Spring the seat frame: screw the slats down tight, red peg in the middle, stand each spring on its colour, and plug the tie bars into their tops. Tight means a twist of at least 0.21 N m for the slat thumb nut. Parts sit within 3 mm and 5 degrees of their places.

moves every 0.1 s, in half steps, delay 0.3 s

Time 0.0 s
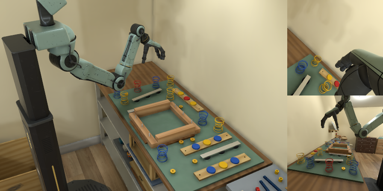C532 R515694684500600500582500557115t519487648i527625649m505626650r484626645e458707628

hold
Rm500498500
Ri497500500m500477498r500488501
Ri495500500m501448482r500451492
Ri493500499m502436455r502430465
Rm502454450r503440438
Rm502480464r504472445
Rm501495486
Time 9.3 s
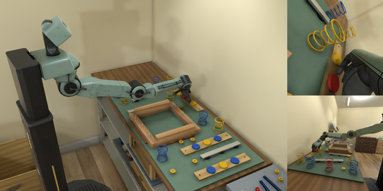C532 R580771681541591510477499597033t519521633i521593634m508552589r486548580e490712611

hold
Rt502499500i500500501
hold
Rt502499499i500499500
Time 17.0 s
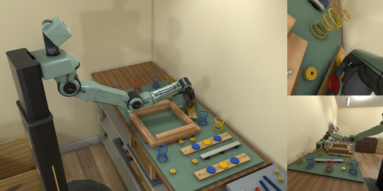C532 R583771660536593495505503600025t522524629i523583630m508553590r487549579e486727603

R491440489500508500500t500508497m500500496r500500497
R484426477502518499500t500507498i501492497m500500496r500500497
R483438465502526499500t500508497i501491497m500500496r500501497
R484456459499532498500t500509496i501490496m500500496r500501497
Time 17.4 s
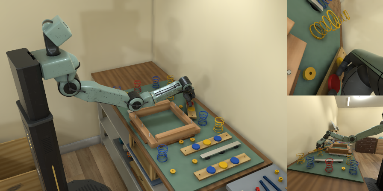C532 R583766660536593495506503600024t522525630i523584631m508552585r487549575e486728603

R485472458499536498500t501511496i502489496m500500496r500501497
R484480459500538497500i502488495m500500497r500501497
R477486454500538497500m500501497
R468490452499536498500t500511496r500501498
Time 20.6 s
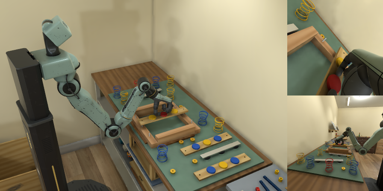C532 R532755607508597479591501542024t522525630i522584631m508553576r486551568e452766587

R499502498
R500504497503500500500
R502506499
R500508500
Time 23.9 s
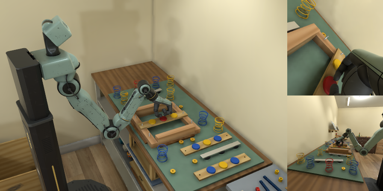C532 R532759606508598480591501541000t522540629i525567631m508552590r487549580e450768586

R505482494t500495499i499511499
R514472482t500490501i499514500
R531472461t500489502i499512500
R546478442499500498500t500489501i498511500
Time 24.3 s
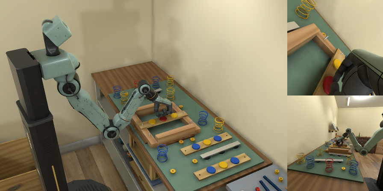C532 R532758606508598480591501541000t522543629i525567630m508552590r487549580e451767586

R558486427t500490500i498511500
R564494420497500500500t499489503i498511504
R565496417496500498500t496489509i497511509
R565496417i498507508
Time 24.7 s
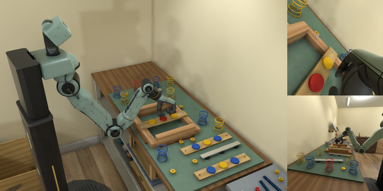C532 R540753596509597479591501542019t522530630i523583630m508552590r487549580e459762581

R566496419498500497500t497496505i499503505
R566496419t498499501
R564496420498500497500t499500501
R563496418t502500500
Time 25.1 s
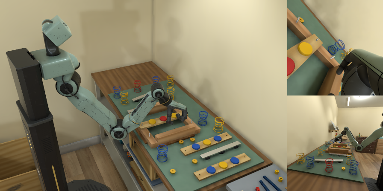C532 R555752578509597477591502542037t519517638i520596639m508552590r487549580e467757572

R563496418498500497500
R564496420496500495500
R566496419
R566496419498498497500
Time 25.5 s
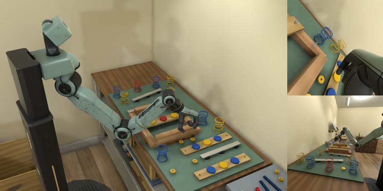C532 R569751560509597476591502542038t519517639i520596640m508552590r487549580e475749563

R564496420498498497500
R564498420496500495500
R564500423
R560504428
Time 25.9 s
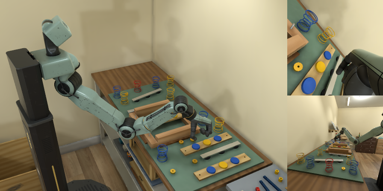C532 R584750542510596475590502543038t520517639i520596640m508552590r487549580e483738553

R551514438498500497500
R544522449
R539532455496500495500
R532550463
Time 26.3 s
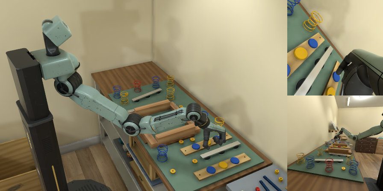C532 R597751525511596474591501542038t520517639i520596640m508552590r487549580e489724545

R522564476
R511556489
R504540499
R502518503
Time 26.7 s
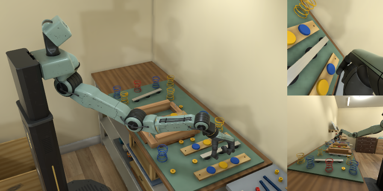C532 R605760515512595472591501542038t520517639i520596640m508552590r487549580e492715541

hold
hold
hold
R498516501t501502495i501497495
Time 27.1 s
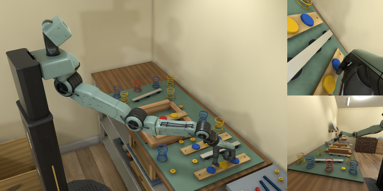C532 R606767514513595472591500542038t520517639i520596640m508552590r487549580e492715541

R500528500t502505492i502495492
R500526500t502505492i502496492
R500514500t501504495i501496495
R498508501t501504498i501496498
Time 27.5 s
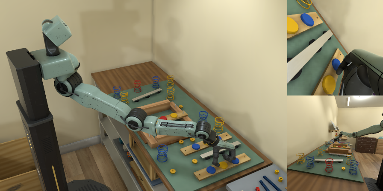C532 R606769514513595472591500542035t520519636i520593637m508552590r487549580e492716541

R498504501t500503499i500495499
Ri500495500
R500502500t500502499i500495500
Rt500502500i500499500
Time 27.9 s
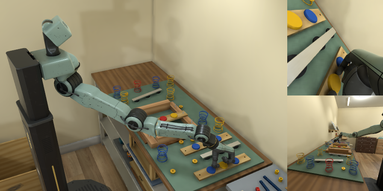C532 R606772514513595472591500542027t522524629i522588630m508552590r487549580e492716541

Rt500502499i500499499
Rt501506498i501495498m500500497r500500497
Rt501510497i502490497m500499496r500500496
R500500500t501511497i502488496
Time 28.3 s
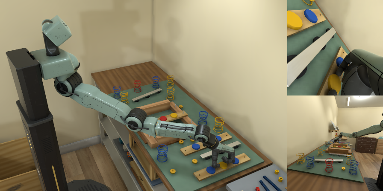C532 R606772514513595472591500542024t522526629i522585630m508552590r487549580e492716541

R498486504m500500496r500500497
R493472511m500500496r500500497
R487462525t501512496m500500496r500500497
R479464542m500500496r500501497
R476466557m500500496r500501497
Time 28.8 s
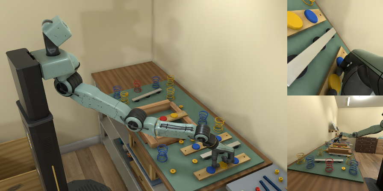C532 R606771515513595472591500542023t522526629i523585630m508552584r487549575e491718542

R474468578
R470470592m500501497r500501497
R462472595
R453474590
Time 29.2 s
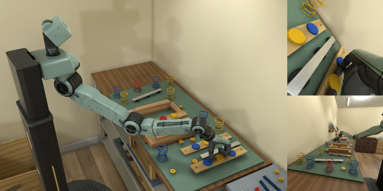C532 R601763525514595472591500542023t522526629i523585630m508552579r487550571e487730548

R442476583m500501498r500501498
R434478579
R427480572
R423480567
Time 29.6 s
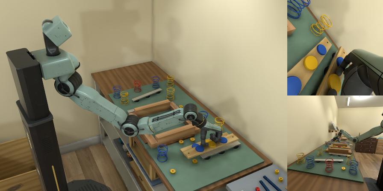C532 R592758545514595472591500542024t522526629i523585630m508553577r487551569e481741559

R421482564
R417484562
R415484561
R417484559
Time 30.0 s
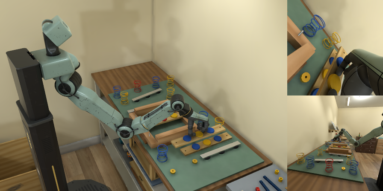C532 R575753560514595472591499542024t522526629i523585630m508554575r487551567e473751566

R417486559
R421494558
R434504551
R452516540
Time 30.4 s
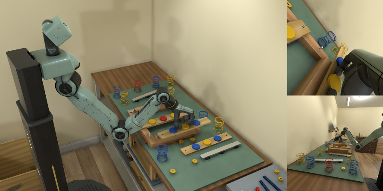C532 R557750573514595472591499542024t522526629i523585630m508554575r487551567e465759573

R474526522
R490528510
R498514504
hold
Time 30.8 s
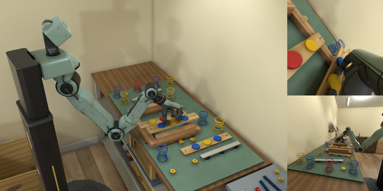C532 R544752583514595472591500542024t522526629i523585630m508554575r487551567e457764577

R500498500
hold
hold
R500500500501500502500
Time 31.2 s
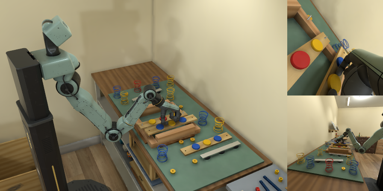C532 R543755584513595472591500542024t522526629i523585630m508554575r487551567e455765577

R500504500502498503500
R500506500
R500506500
R500508500
R500512500
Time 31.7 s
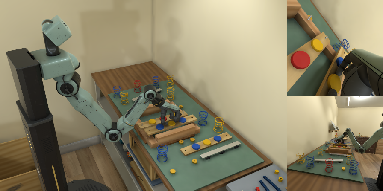C532 R543756584512596473590501543024t522526629i523585630m508554575r487551567e456765577

R500516500
R498518501
R498518501
R500516500
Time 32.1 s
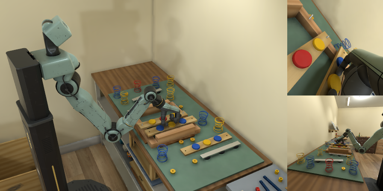C532 R543759584512596473590501543024t522526629i523585630m508554575r487551567e454766577

R500512500
R500508500
hold
hold
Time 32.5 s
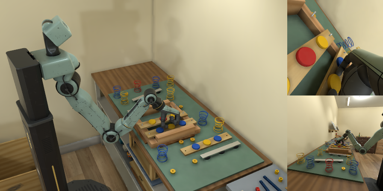C532 R543763584512596473590501543024t522526629i523585630m508554575r487551567e451768576

Rt500510497i502490497
R499500498t500504499i501496499
Rt500499500i500501500
R500498500
R500484500t500499500
R502466499t500498500i500502500m500500501r500500501
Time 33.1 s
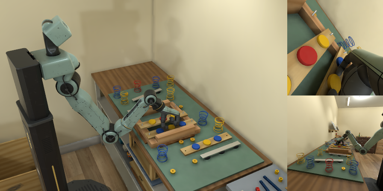C532 R543763584512596473590501543024t523526629i523585631m508554575r487551567e451768576

R511448494t499495502i499505502m500499506r500498506
R526440488504500502500t497493508i498507507m500498509
R547454476508500504500t497493509i497508509m500498509r500499506
R567476466511500504500t496496506m500500507r500499506
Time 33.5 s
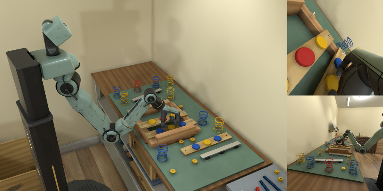C532 R543758583512596473590501543027t522524629i523587631m508554576r487551568e456765577

R582500459512500506500t499499502m500501505r500499506
R587516455515500506500t500500501
R587526455515498506500m500500502
R587532455514498505500r500500501
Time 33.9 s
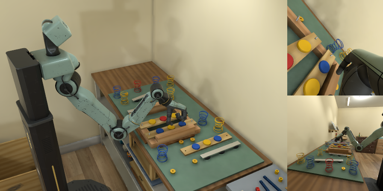C532 R555750578509597479590501543038t519517638i520596640m508552587r487549576e469755571

R584534458514500502500
R579534462513500500500
R571532465511500501500
R562530469510500503500
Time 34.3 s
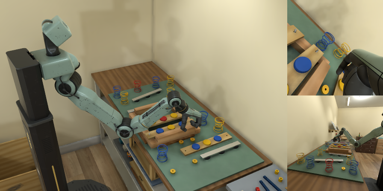C532 R574756568503599490590502544038t519517639i520596640m508552589r487548579e478745563

R552530472508500501500
R537530482506500498500
R520526490503500498500
hold
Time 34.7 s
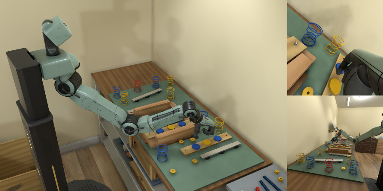C532 R589763561499600498589502545038t519517639i520596640m508552589r487548580e486734557

R501504502
hold
hold
R500514500t501502495i501497495
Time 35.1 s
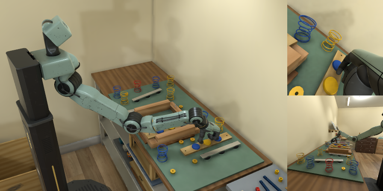C532 R593767559500600500589500545038t519517639i520596640m508552589r487548580e487733556

R500528500t502505492i502495492
R500526500t502505492i502495492
R500516500t502504494i501496495
R500508500t501503497i501496498
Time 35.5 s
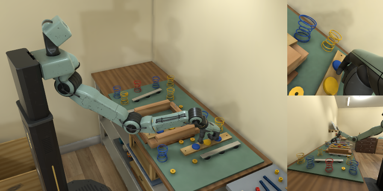C532 R593769559500600500589500545035t520518636i520594637m508552589r487548580e486734556

R500504500t501503498i501496499
Ri500495500
Rt500502500i500495500
Rt500503500i500501500
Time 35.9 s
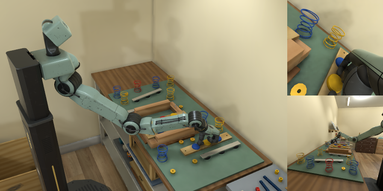C532 R593773559500600500589500545027t522524629i522588630m508552589r487548580e486734556

Rt500505500
Rt500502499i500497499
Rt500505499i501491498m500500497r500500497
R500498500t501509497i502487496m500500496r500500496
R500480500t501511497i502487496
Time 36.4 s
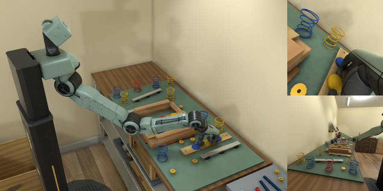C532 R593772559500600500589500545023t522527629i522587630m508552589r487548580e486734556

R500456500m500500496r500500497
R500428500t501511497i502489496m500500496r500500497
R497410502t501509497m500500496r500500497
R487404513t501511496m500500496r500501497
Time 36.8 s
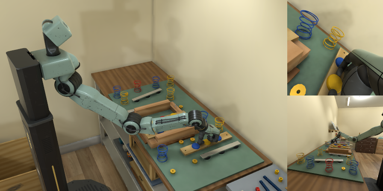C532 R593768559500600500589500545023t522526629i522585631m508552585r487548576e487733556

R474410525t501512496i502488496m500500496r500501497
R457430543m500500496r500501497
R441448558m500501497r500501497
R429472568i502488495m500501498r500501497
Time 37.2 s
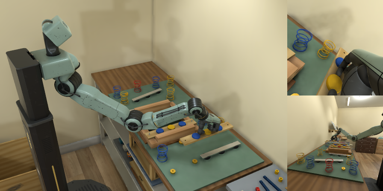C532 R590749562501600500589499545023t523526629i523585631m508552580r487549572e489729557

R427486572
R425500573500502503500m500501499r500501499
R425506573
R424512574
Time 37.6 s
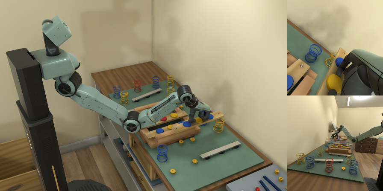C532 R576741576501600500590499545024t523526629i523585631m508553576r487551568e484738564

R424516574
R424520574
R425520573
R429518568
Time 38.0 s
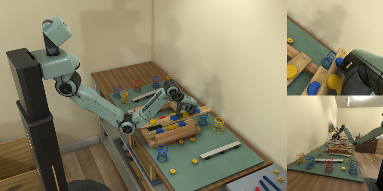C532 R559743592501600499590499543024t523526629i523585631m508554576r487551568e476749573

R435516563501500502500
R448512550
R463510537
R482504519
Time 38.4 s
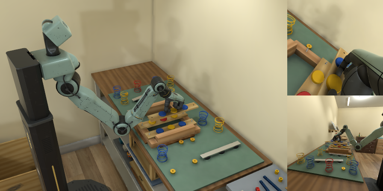C532 R544747607501600500590499543024t523526629i523585631m508554576r487551568e466757582

R494502505
hold
hold
hold
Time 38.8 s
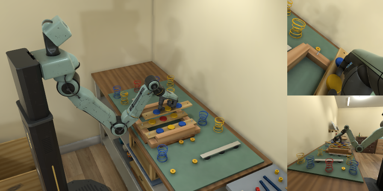C532 R539748612501600500590500543024t523526629i523585631m508554576r487551568e463759584

hold
Re497496500
R500500500e492492499
Re488490497
Re485488497
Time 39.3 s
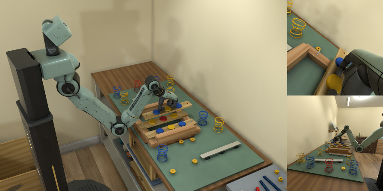C532 R539748612500600500590500543024t523526629i523585631m508554576r487551568e463759584

Re483486498
Re480484498
Re479480496
Re476478496
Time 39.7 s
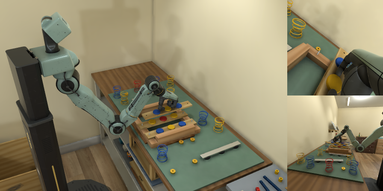C532 R539748612500600500590500543024t523526629i523585631m508554576r487551568e459756583

Re475476494
Re474474495
Re474474495
Re476474496
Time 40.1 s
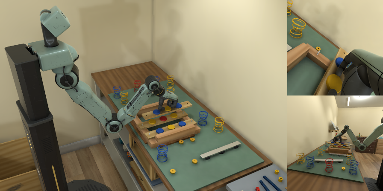C532 R539748612500600500590500544024t523526629i523585631m508554576r487551568e454752582

Re476474496
Re476472496
Re476470496
Re476470496
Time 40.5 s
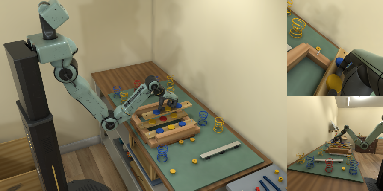C532 R539748612500600500590500543024t523526629i523585631m508554576r487551568e449746581

Re479470496
Re482472496
Re485474497
Re488478497
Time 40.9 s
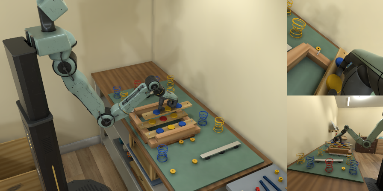C532 R539748612500600500590500544024t523526629i523585631m508554576r487551568e444739580

Re490482497
R500496500e493486498
Re494490499
hold
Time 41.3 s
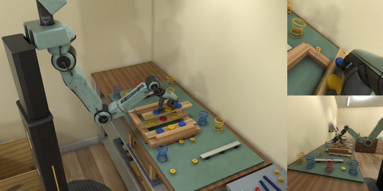C532 R539748612500600500590500544024t523526629i523585631m508554576r487551568e441734580

hold
hold
R497498502
R487500513
R472504526
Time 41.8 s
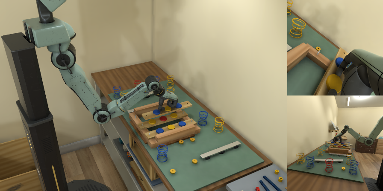C532 R539748612500600500590500543024t523526629i523585631m508554576r487551568e440733580

R458508540
R446512552
R442516555
R446518552
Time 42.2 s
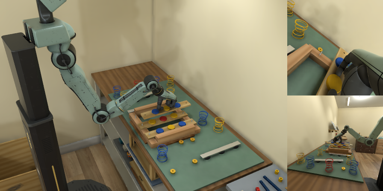C532 R535749616500600500590500543024t523526629i523585631m508554576r487551568e436735581

R463520537
R480520520
R492512509
Rt500512495i502488496
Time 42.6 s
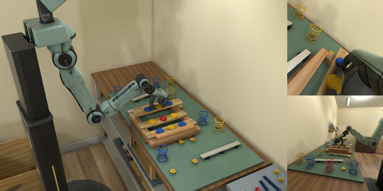C532 R523753627500600500590500543024t523526629i523585631m508554576r487551568e427737582

hold
hold
R500500500498500501500
R502504499
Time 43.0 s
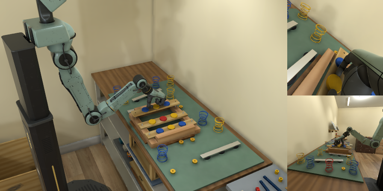C532 R521755629500600500590500543024t522526629i523585631m508554576r487551568e426737582

R502506499
R500506500
R500508500
R500510500
